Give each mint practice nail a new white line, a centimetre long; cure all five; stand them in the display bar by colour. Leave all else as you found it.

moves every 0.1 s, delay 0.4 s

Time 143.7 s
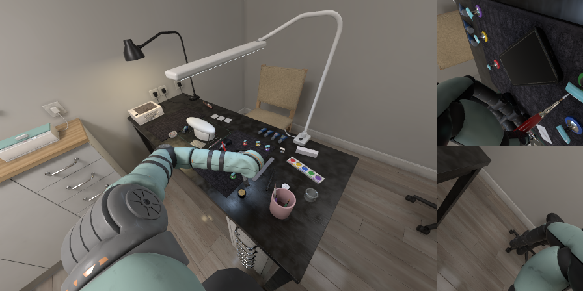C541 R607612251500600500571500570080t513490603i518589604m503590605e572622189 L498625364427554541440479423005t513471605i521455606m506452606e443585336 E546535

L499490498
L500495498
hold
hold
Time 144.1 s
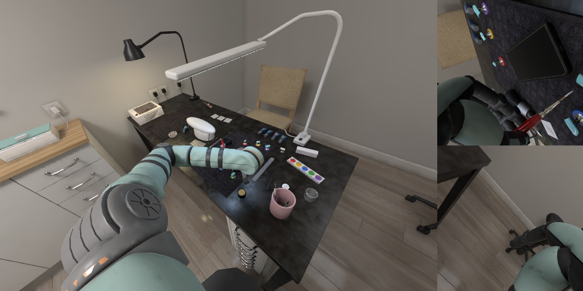C541 R607612251500600500571500570080t513490603i518589604m503590605e572622189 L498620365427554541440479423005t513471605i521455606m506452606e443584337 E546535

hold
Le501516492
Le501534482
Le503540477
Le506538475
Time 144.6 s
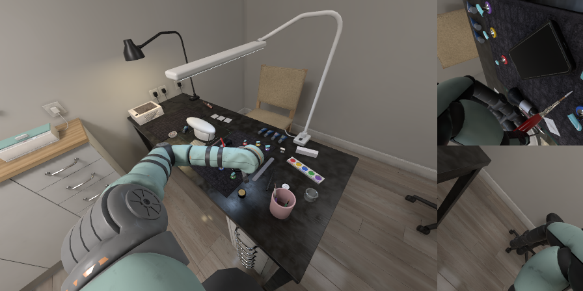C541 R607612251500600500571500570080t513490603i518589604m503590605e572622189 L498619364427554541440479423005t513471605i521455606m506452606e442584337 E546535

Le508535474
Le509528477
L500499499501500501500
hold
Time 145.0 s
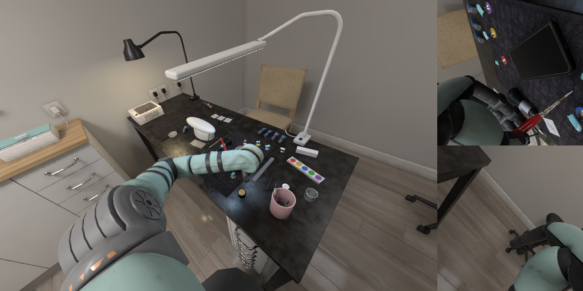C541 R606611251500600500571500570080t513490603i518589604m503590605e572622189 L498619364427555541440478423005t513471605i521455606m506452606e443595330 E546535

L499498499
L499498499
hold
L500497503501497498500
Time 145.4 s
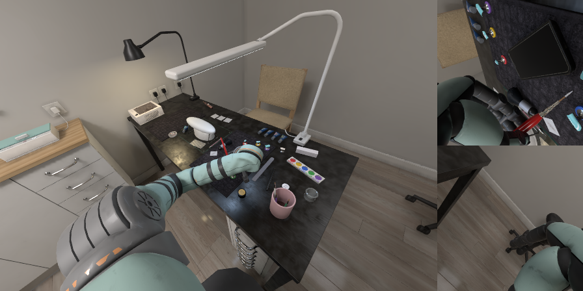C541 R606611251500600500571500570080t513490603i518589604m503590605e572622189 L497619364427554541441478422005t513471605i521455606m506452606e445606321 E546535

L499495511504490495500
L499494517505485493500
L499493518505485492500
L499492518506485492500
L498493518506484492500
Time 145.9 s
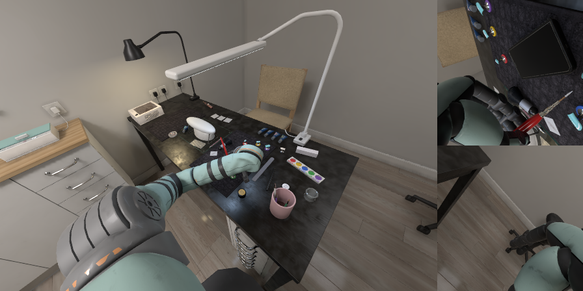C541 R607611251500600500571500570080t513490603i518589604m503590605e572622189 L497618365426555540442480421005t513471605i521455606m506452606e446606321 E546535

L497494518506484492500
L495495518506485492500
L493497517506485492500
L490499517506485492500
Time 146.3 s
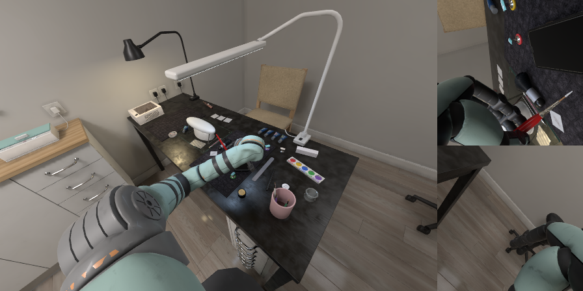C541 R606611251500600500571500570080t513490603i518589604m503590605e572622189 L497616373425561527460492409005t513471605i521455606m506452606e452607321 E546535

L484502516506485492500
L478507515506485492500
L475510513506485492500e491498502
L474511510505485492500e491499501
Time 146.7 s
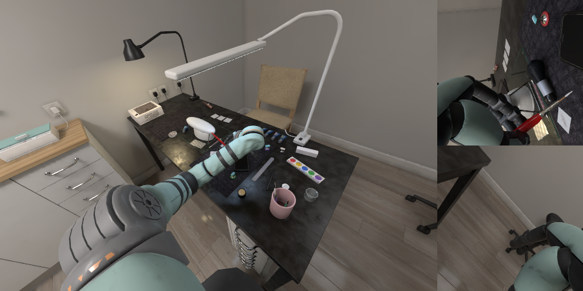C541 R606611251500600500571500570080t513490603i518589604m503590605e572622189 L495615381428568514484503401005t513471605i521455606m506452606e458607322 E546535

L475510508505484492500e494501498
L478509506506484492500
L481507504506485492500
L483505504505485492500
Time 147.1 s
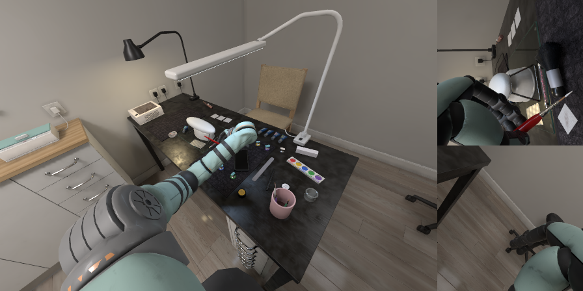C541 R606611251500600500571500570080t513490603i518589604m503590605e572622189 L487619388435576504508512401005t513471605i521455606m506452606e457606323 E546535

L485504503505484492500
L486504503506484493500
L485504502506485493500
L485504502505485492500
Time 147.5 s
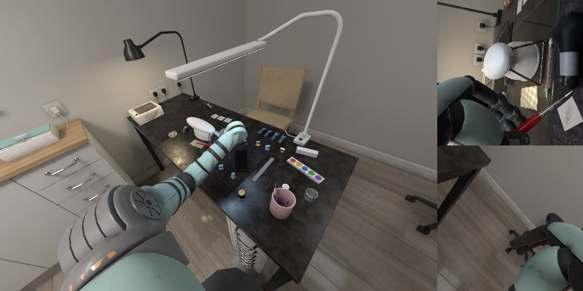C541 R607612251500600500571500570080t513490603i518589604m503590605e572622189 L477624391445584495534517407005t513471605i521455606m506452606e455607322 E546535

L486504502505484492500
L486503502506484493500e503499502
L486503501506485493500e501499502
L486503502505485492500
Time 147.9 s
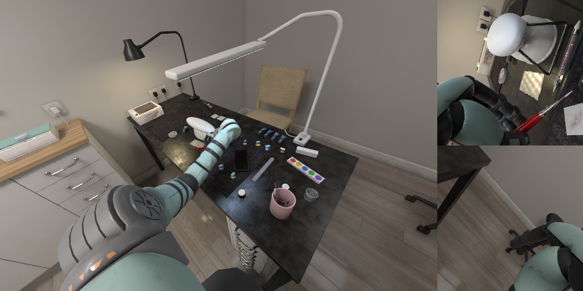C541 R607612251500600500571500570080t513490603i518589604m503590605e572622189 L472627392456589491555518418005t513471605i521455606m506452606e457609320 E546535

L486503502505484492500
L486504501506484493500
L486504501506485493500
L486503501505485492500
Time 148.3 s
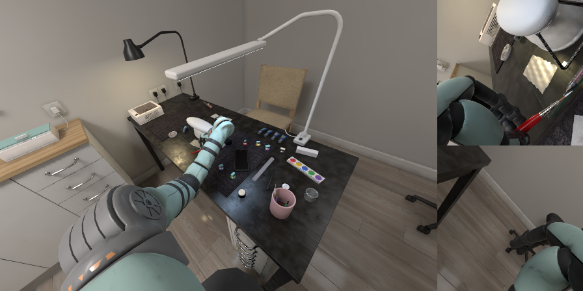C541 R606611251500600500571500570080t513490603i518589604m503590605e572622189 L466629394470595489575516435005t513471605i521455606m506452606e459609320 E546535

L486505501505485492500
L486508501505485493500
L489511501504488495500
L494514500503494497500
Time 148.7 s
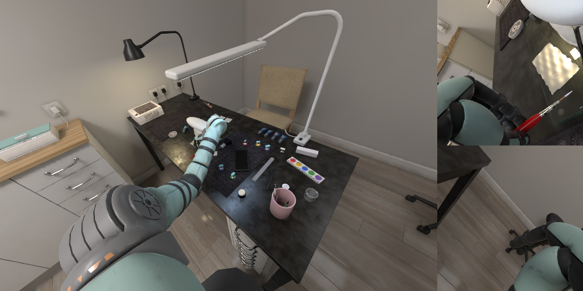C541 R606611251500600500571500570080t513490603i518589604m503590605e572622189 L459632395486599492591510459005t513471605i521455606m506452606e460608321 E546535

L498513499e493500500
L500508499e495499501
L500504499500500500500e498499501
hold
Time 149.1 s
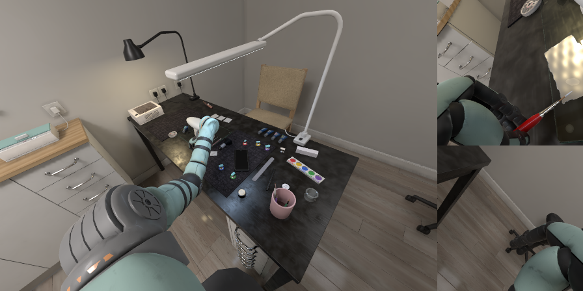C541 R607611251500600500571500570080t513490603i518589604m503590605e572622189 L454637396498600497598501480005t513471605i521455606m506452606e460608321 E546535

hold
hold
Lt501495499i499503499m500502500
Lt499500500i500501500m500501500
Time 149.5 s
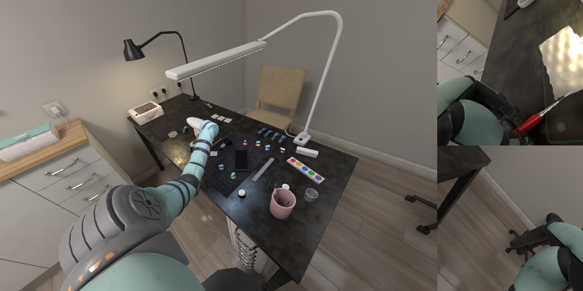C541 R607612251500600499571500570080t513490603i518589604m503590605e572622189 L454642396499600498598501482005t513471605i521455606m506452606e458608321 E546535

Lt500501500i500499500m500499500
Lt500501500i500498500m500498500
Lt500502500i500497500m500497500
Lt500502500i500497500m500497500
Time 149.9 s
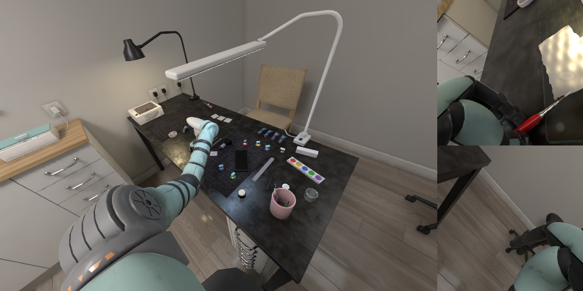C541 R607612251500600500571500570080t513490603i518589604m503590605e572622189 L454642396499600498598500482005t513471605i521454606m506452606e458608321 E546535

Lt500504499i500493499m500495499
Lt500502499
Lm500498500
hold
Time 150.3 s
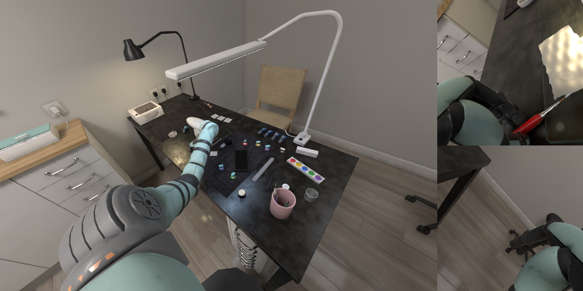C541 R607612251500600500571500570080t513490603i518589604m503590605e572622189 L454642396499600498598501482010t513473605i521452606m506450606e458608321 E546535

Li499500500
hold
L500492498
L500481498
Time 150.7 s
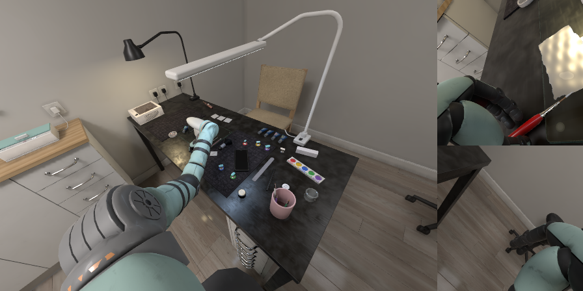C541 R607612251500600500571500570080t513490603i518589604m503590605e572622189 L454642396499600498598500482017t513476604i521446605m506446605e458608321 E546535

L504476498501504499500
L511479497501510497500
L515485497502514495500
L517491496502516494500
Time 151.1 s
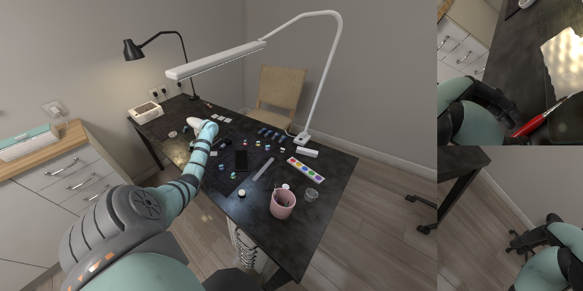C541 R607612251500600499571500570080t513490603i518589604m503590605e572622189 L454640396499600498598500482017t513476604i520446605m506446606e459608321 E546535

L518494496502517493500e489506494
L517495497502517494500
L517495497503516494500
L517495497502516493500
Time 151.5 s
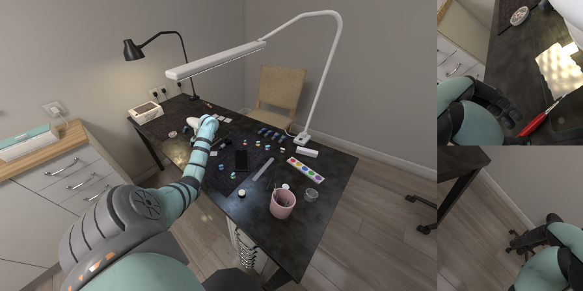C541 R607612251500600500571500570080t513490603i518589604m503590605e572622189 L459632396504600500594496466017t513476604i520446605m506446606e459610319 E546535

L516495496502517493500
L515495495503517493500
L515495494502517494500
L514494493502516494500
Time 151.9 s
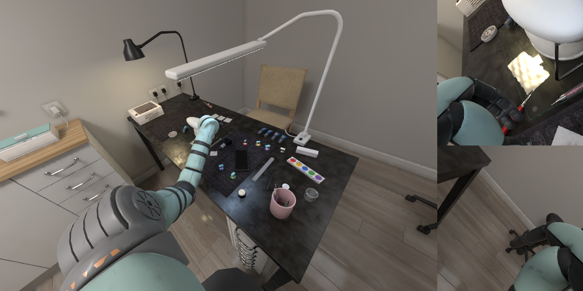C541 R607611251500600500571500570080t513490603i518589604m503590605e572622189 L467631394514599501582490443017t513476604i520446605m506446606e455612316 E546535

L513493492502516493500e485501496
L512493491502517493500
L511493491503517493500
L510493490503516493500
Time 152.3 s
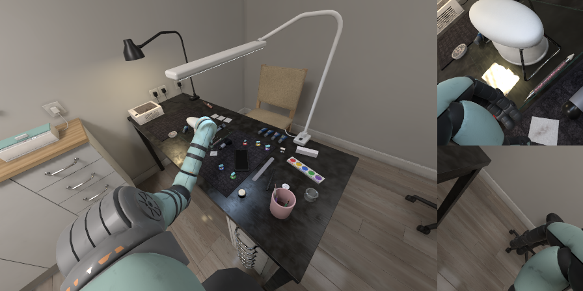C541 R607611251500600500571500570080t513490603i518589604m503590605e572622189 L474629393523597500563485424017t513476604i520446605m506446606e450614314 E546535

L509492488502516494500
L508492487502517494500
L508492486502517494500
L507491486502516493500
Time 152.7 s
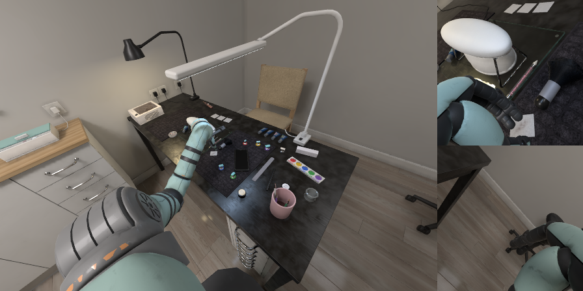C542 R607611251500600500571500570080t513490603i518589604m503590605e572622189 L480627389532595497540484410017t513476604i520446605m506446606e443614311 E546535

L506491486502516493500
L506491485502517494500
L507491485502517494500
L507492485502516494500
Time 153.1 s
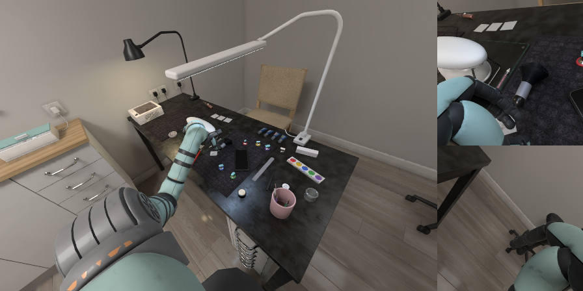C541 R607611251500600500571500570080t513490603i518589604m503590605e572622189 L484624383538592491514484402017t513476604i520446605m506446606e438615308 E546535

L507491484502517493500
L507491484502517493500
L509492483502517494500
L511492480502517494500
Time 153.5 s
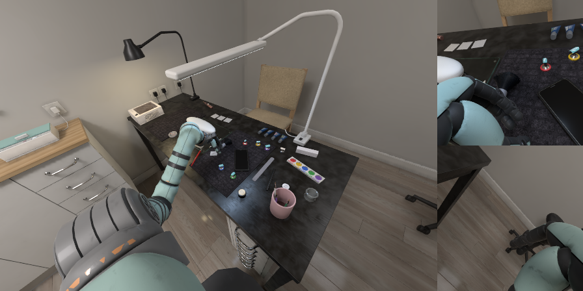C541 R607611251500600500571500570080t513490603i518589604m503590605e572622189 L488620377543589483488488402017t513476604i520446605m506446606e434615305 E546535

L514493474502516494500e501504493
L518494467502515494500e504507489
L521496461501512495500e504509485
L523499457500508497500e505511481
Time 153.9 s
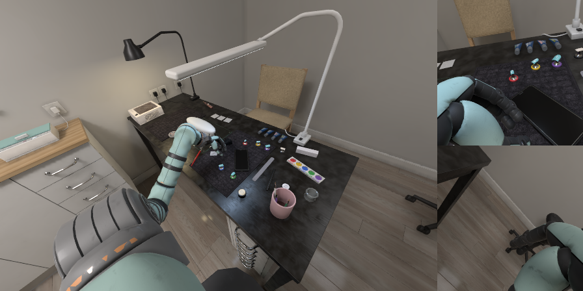C541 R607611251500600500571500570080t513490603i518589604m503590605e572622189 L492617369546585475462493408017t513476604i520446605m506446606e431615304 E546535

L522501460e506510481
L518501468500501499500e506508484
L512500479e505505489
L505499490e503502497
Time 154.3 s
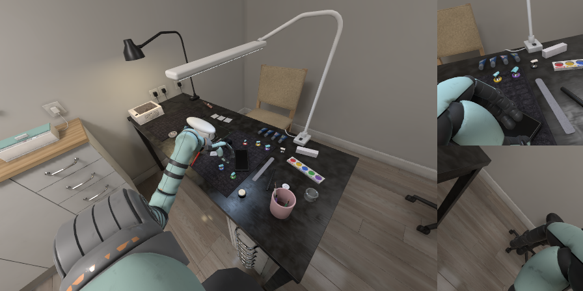C541 R607611251500600499571500570080t513490603i518589604m503590605e572622189 L500616354546583468444500417017t513476604i520446605m506446606e431618299 E546535

L501499497499501500500e501500500
hold
L499498500
hold
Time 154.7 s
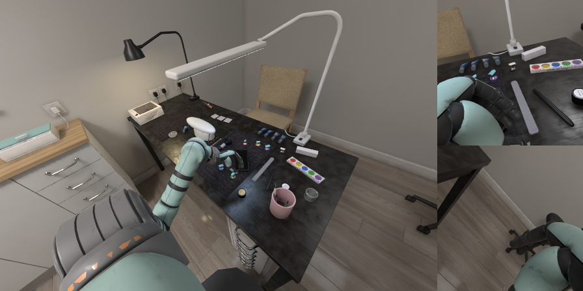C541 R607612251500600500571500570080t513490603i518589604m503590605e572622190 L507617343547582468442501418017t513476604i520446605m506446606e433622291 E546535

Rm500499500
Ri498500500m500487500
Ri497500500m500460488
Ri496500500m501454471
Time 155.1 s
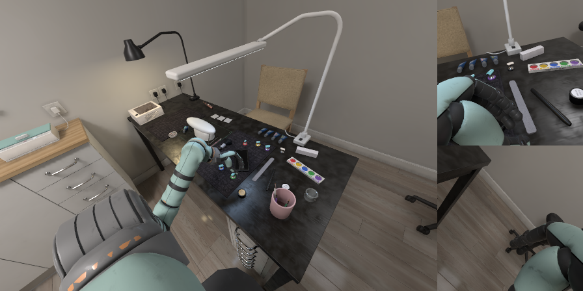C541 R607612251500600500571500570080t513490603i518589604m503590605e572622189 L507617343546582466442500419017t513476604i520446605m506446606e434622291 E546535

Ri497500500m502466461
Rm502485470
hold
Rm500499495
Rm500500498
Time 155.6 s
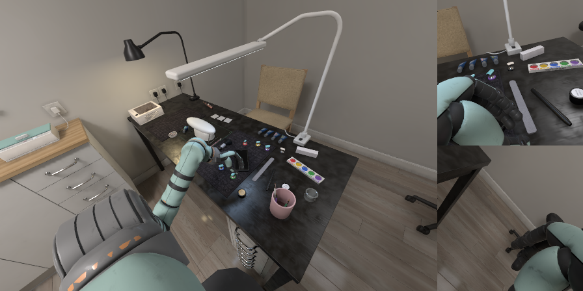C541 R607612251500600500571500570068t513490603i515589604m504551593e572622189 L507617343546582466442500419017t513476604i520446605m506446606e434622291 E546535

B500499502
B500494510
B501488520
B502481530
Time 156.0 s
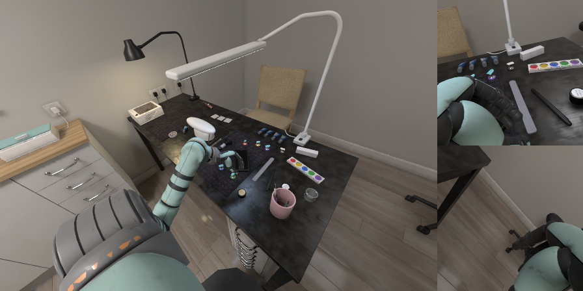C541 R607612251500600500571500570060t513489603i513589604m505537563e572622189 L507617343546582466442500419017t513476604i520446605m506446606e434622291 E546535

B503475540
B504470549
B505464557
B505460563
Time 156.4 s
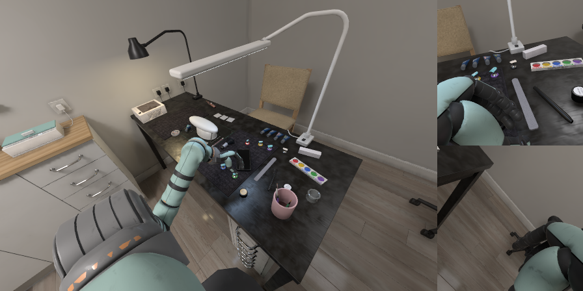C542 R607611251500600499571500570061t513489603i513589604m505537562e573622189 L507617342547582466442500419017t513476604i520446605m506446606e434622291 E546535

B506457569
B506455574
B507453577
B507452578
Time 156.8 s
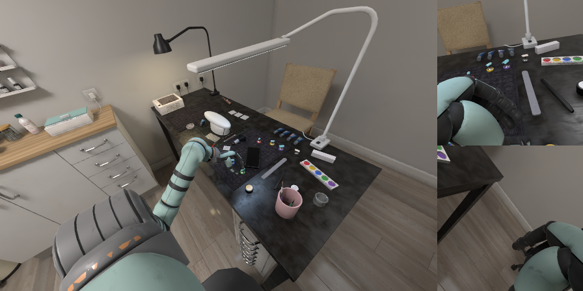C541 R607612251500600499571500570061t513489603i513589604m505537562e573622189 L507617343546582466442500419017t513476604i520446605m506446606e434622291 E546535

B507451578
B507452577
B507454574
B506457569
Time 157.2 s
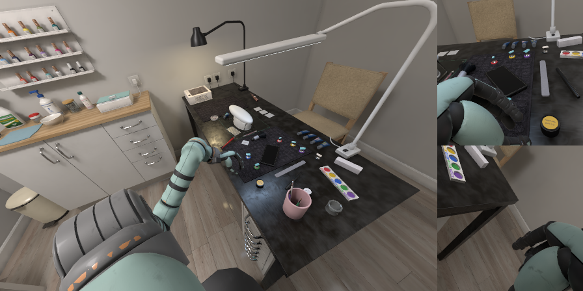C541 R607612251500600500571500570061t513489603i513589604m505537562e573622190 L507617343546582466442500419017t513476604i520446605m506446606e434622292 E546535

B505461564
B504465557
B504470549
B503475540
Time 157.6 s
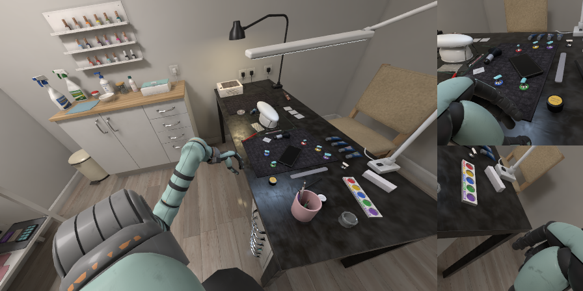C541 R607612251500600500571500570061t513489603i513589604m505537562e572622190 L507617343546582466442500419017t513476604i520446605m506446606e434622292 E546535

B502481530
B501488520
B501494510
B501497503
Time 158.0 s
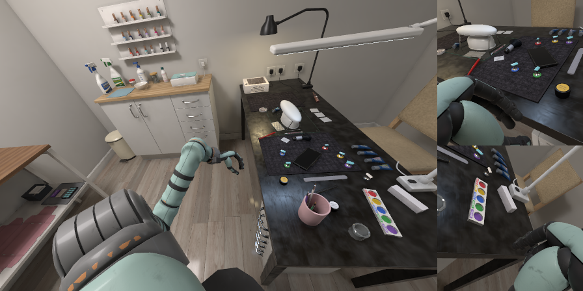C541 R607612251500600500571500570061t513489603i513589604m505537562e572622190 L507617343546582467442500419017t513476604i520446605m506446606e433622292 E546535

B500496503
B500493505
B501489508
B501485511
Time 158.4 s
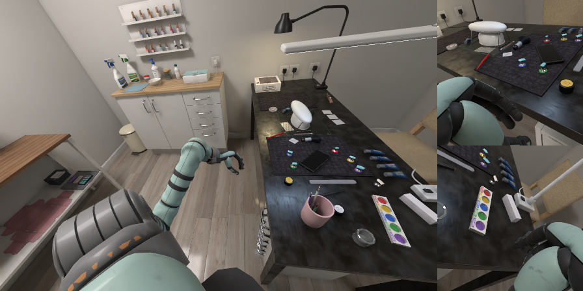C541 R607612251500600500571500570061t513489603i513589604m505537562e572622190 L507617343546582467442500419017t513476604i520446605m506446606e433622292 E546535

B502481514
B502477517
B502474519
B503471522
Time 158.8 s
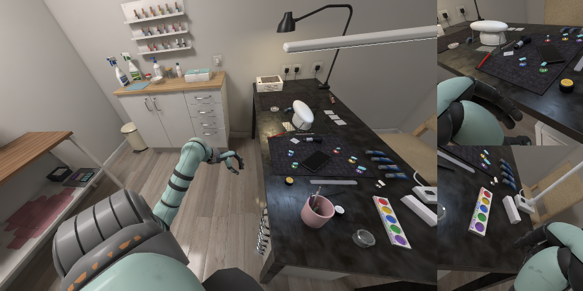C542 R607611251500600499571500570061t513489603i513589604m505537562e573622189 L507617343547582466442500419017t513476604i520446605m506446606e434622291 E546535

B503467524
B503463527
B504460530
B505457532
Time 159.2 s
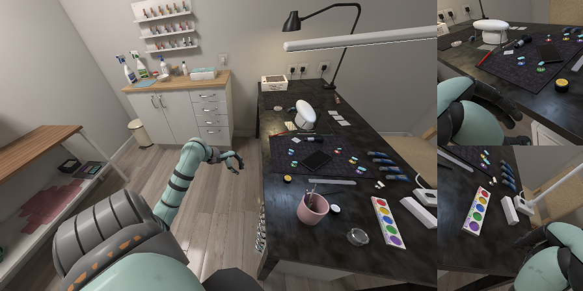C541 R607612251500600499571500570061t513489603i513589604m505537562e572622189 L507617343546582466442500419017t513476604i520446605m506446606e434622291 E546535

B505454533
B505451536
B505448538
B506446540
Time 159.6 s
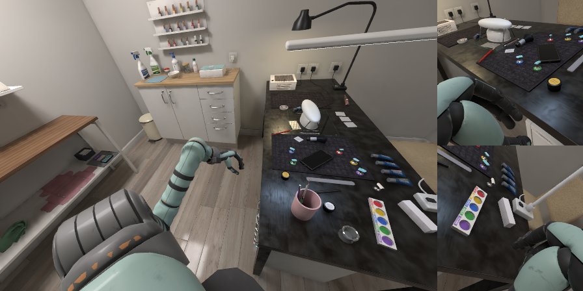C541 R607612251500600500571500570061t513489603i513589604m505537562e573622189 L507617343546582466442500419017t513476604i520446605m506446606e434622291 E546535

B507444542
B507441544
B507439545
B507437546
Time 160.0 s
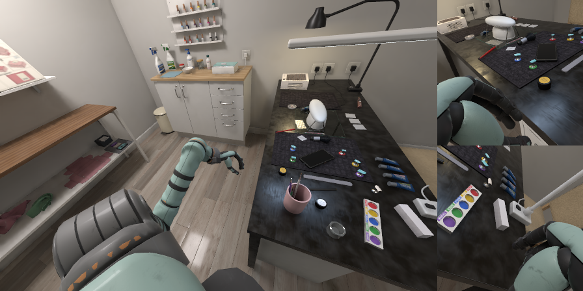C541 R607612251500600499571500570061t513489603i513589604m505537562e572622189 L507617343546582466442500419017t513476604i520446605m506446606e434622291 E546535

B507435548
B508433550
B508432551
B508431551
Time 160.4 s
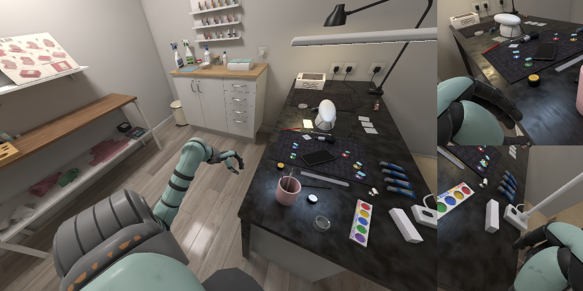C541 R607612251500600499571500570061t513489603i513589604m505537562e572622189 L507617343546582466442500419017t513476604i520446605m506446606e434622291 E546535

B509429552
B509428553
B509427554
B509426555
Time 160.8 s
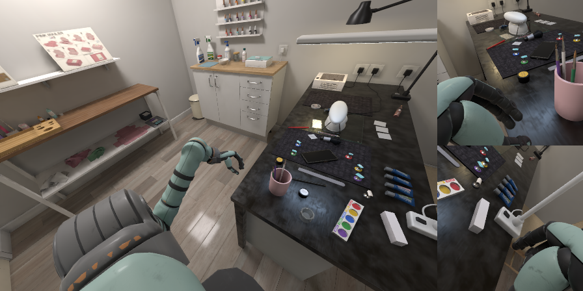C541 R607612251500600500571500570061t513489603i513589604m505537562e572622190 L507617343546582466442500419017t513476604i520446605m506446606e434622292 E546535

B509426555
B509426555
B509426555
B509426555
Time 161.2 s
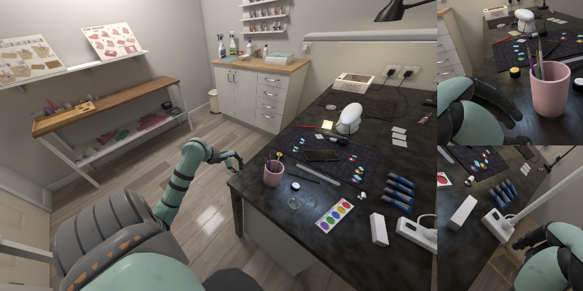C541 R607612251500600499571500570061t513489603i513589604m505537562e572622190 L507617343546582466442500419017t513476604i520446605m506446606e434622292 E546535

B509426554
B509426554
B509427554
B509428554
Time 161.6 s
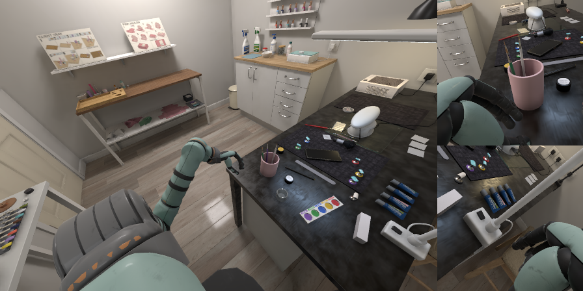C541 R607612251500600500571500570061t513489603i513589604m505537562e572622190 L507617343546582466442500419017t513476604i520446605m506446606e434622292 E546535

B509429553
B509431551
B508433550
B508433550
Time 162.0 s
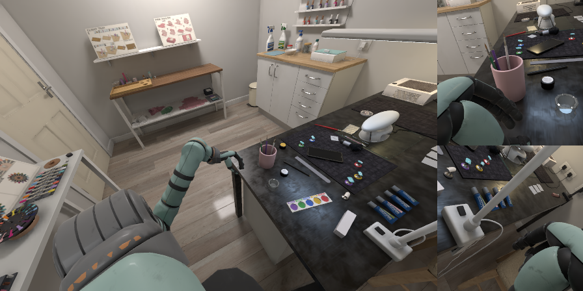C541 R607612251500600500571500570061t513489603i513589604m505537562e572622190 L507617343546582466442500419017t513476604i520446605m506446606e434622292 E546535

B508435548
B507437546
B507439545
B507441544
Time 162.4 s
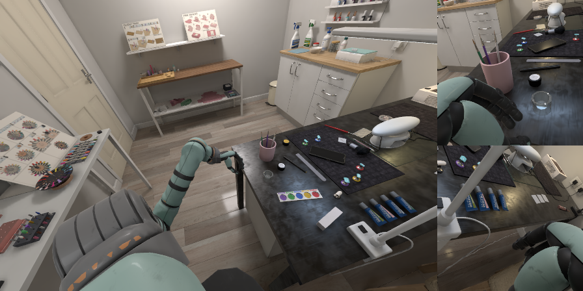C541 R607612251500600500571500570061t513489603i513589604m505537562e572622190 L507617343546582466442500419017t513476604i520446605m506446606e434622292 E546535

B506444542
B506447539
B506449538
B505452536
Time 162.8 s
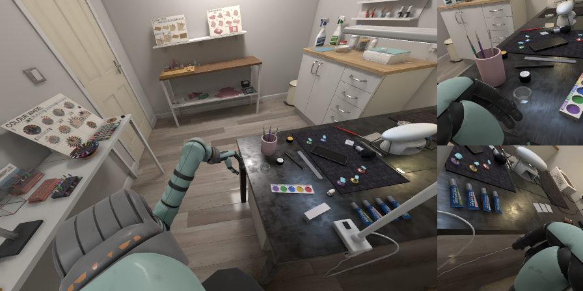C541 R607612251500600500571500570061t513489603i513589604m505537562e572622190 L507617343546582466442500419017t513476604i520446605m506446606e434622292 E546535

B504454533
B504457531
B504461529
B504464527
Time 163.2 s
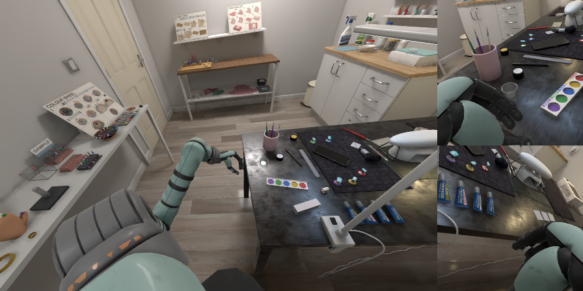C541 R607612251500600500571500570061t513489603i513589604m505537562e572622190 L507617343546582466442500419017t513476604i520446605m506446606e434622292 E546535

B503467524
B503471521
B503475519
B502478517
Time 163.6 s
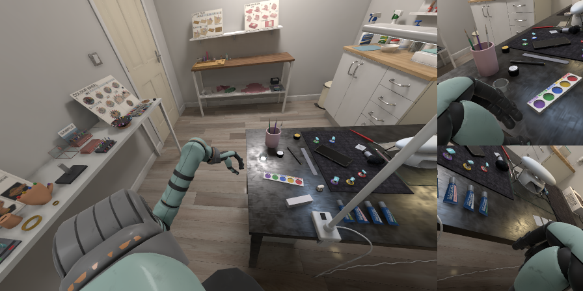C541 R607612251500600500571500570061t513489603i513589604m505537562e572622190 L507617343546582467442500419017t513476604i520446605m506446606e433622292 E546535

B501481514
B501485511
B501489508
B501493505
